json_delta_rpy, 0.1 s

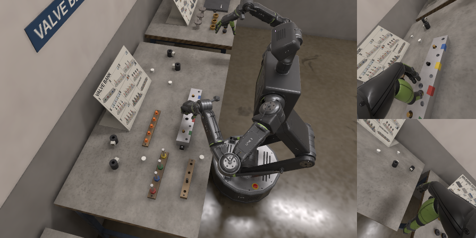R 334 -471 219, -1 0 -100, 100 0 -1, 96, tips 15 -12 123, 23 106 124, 6 106 125, -10 40 66, -21 39 60. L 431 164 95, 5 -1 -100, -75 66 -4, 25, tips 15 -27 124, 24 -66 125, 6 -67 125, -10 -39 64, -22 -40 57. Base. Camera 282 1034 1212, 15 -59 -80, -97 -24 -1

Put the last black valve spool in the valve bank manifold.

{"left": {"position": {"x": -5.1, "y": 25.3, "z": -0.1}, "rotation": {"roll": 0.0, "pitch": 0.0, "yaw": -0.7}}}
